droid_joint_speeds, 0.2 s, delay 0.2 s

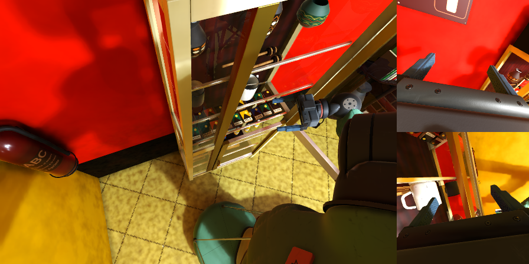R joints -44 -11 71 139 106 -82 -68, 168 -489 1148, 86 36 -35, -38 92 1, 110. L joints 59 42 -36 111 -90 42 -7, 807 96 1588, 45 -89 -7, -89 -45 5, 110. Torso joints 944. Camera 313 -54 1743, 15 -38 -91, -91 -41 2

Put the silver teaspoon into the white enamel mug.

[0.00, -0.01, 0.00, 0.00, 0.00, 0.00, -0.01, 0.00, 0.00, 0.00, 0.00, 0.00, 0.00, 0.00, 0.00, 0.00, 0.000]
